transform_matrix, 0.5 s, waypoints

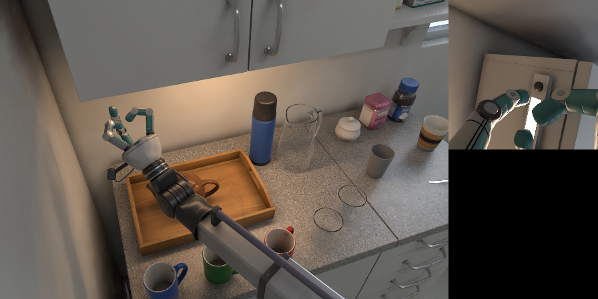R 891 439 392, 70 37 61, -54 -29 79, 10, tips 0 0 147, 17 9 109, -17 10 108. Camera 165 427 907, 69 -25 -68, -33 -94 1
matrix: -0.466 -0.537 0.703 0.891 0.885 -0.285 0.369 0.439 0.003 0.794 0.608 0.392; gripper: 0.010; thumb: 0.000 0.000 0.147; index: 0.017 0.009 0.109; middle: -0.017 0.010 0.108

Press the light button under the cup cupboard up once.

matrix: -0.466 -0.637 0.614 0.913 0.885 -0.338 0.320 0.450 0.004 0.692 0.722 0.421
